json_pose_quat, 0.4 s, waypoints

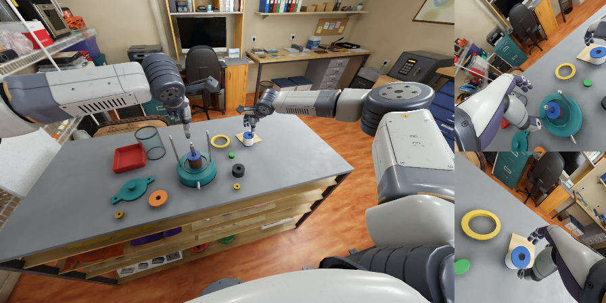R 696 -291 106, 0 0 -100, 100 -3 0, 69, tips 15 5 125, 24 89 125, 6 88 126, -10 40 66, -21 39 60. L 584 0 256, 0 -1 -100, -100 4 0, 75, tips 15 -2 124, 24 -91 126, 6 -92 125, -10 -40 66, -21 -39 59. Base. Camera 128 -21 568, 68 -18 -71, -26 -97 0
{"right": {"position": [0.696, -0.291, 0.106], "rotation": [0.000, -0.719, -0.695, 0.001], "gripper": 0.069, "thumb": [0.015, 0.005, 0.125], "index": [0.024, 0.089, 0.125], "middle": [0.006, 0.088, 0.126], "ring": [-0.010, 0.040, 0.066], "little": [-0.021, 0.039, 0.060]}, "left": {"position": [0.584, 0.000, 0.256], "rotation": [0.002, 0.694, -0.720, 0.002], "gripper": 0.075, "thumb": [0.015, -0.002, 0.124], "index": [0.024, -0.091, 0.126], "middle": [0.006, -0.092, 0.125], "ring": [-0.010, -0.040, 0.066], "little": [-0.021, -0.039, 0.059]}, "base": [0.000, 0.000, 0.000]}

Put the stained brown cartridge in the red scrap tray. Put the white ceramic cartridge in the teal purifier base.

{"right": {"position": [0.695, -0.291, 0.070], "rotation": [0.001, -0.722, -0.692, 0.002], "thumb": [0.015, 0.004, 0.124]}, "left": {"position": [0.584, 0.000, 0.197], "rotation": [-0.001, 0.691, -0.723, -0.001], "gripper": 0.060, "thumb": [0.015, -0.009, 0.125], "index": [0.024, -0.090, 0.126], "middle": [0.006, -0.087, 0.125], "little": [-0.021, -0.039, 0.060]}}
